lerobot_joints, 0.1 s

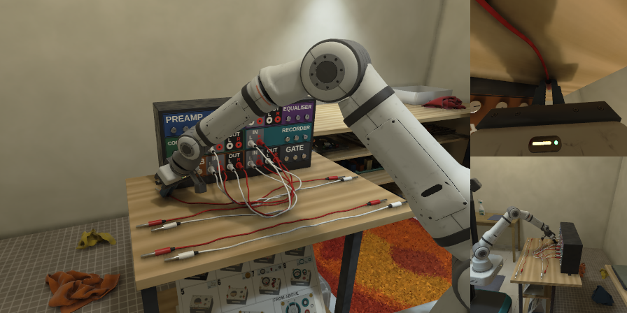R joints -39 38 87 -13 18 17, 662 455 17, 51 34 -79, -55 83 0, 12. Torso joints 300. Base. Camera -156 487 422, 90 -27 -35, -29 -96 -1
{"j1.pos": -39.2, "j2.pos": 37.8, "j3.pos": 86.8, "j4.pos": -13.5, "j5.pos": 17.5, "j6.pos": 17.0, "grip.pos": 11, "t1.pos": 299.9, "forward.pos": 0.0, "left.pos": 0.0, "turn_left.pos": 0.0}

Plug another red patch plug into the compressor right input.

{"j1.pos": -39.4, "j2.pos": 37.0, "j3.pos": 87.0, "j4.pos": -13.5, "j5.pos": 18.1, "j6.pos": 17.1, "grip.pos": 0, "t1.pos": 300.0, "forward.pos": 0.1, "left.pos": 0.0, "turn_left.pos": 0.0}
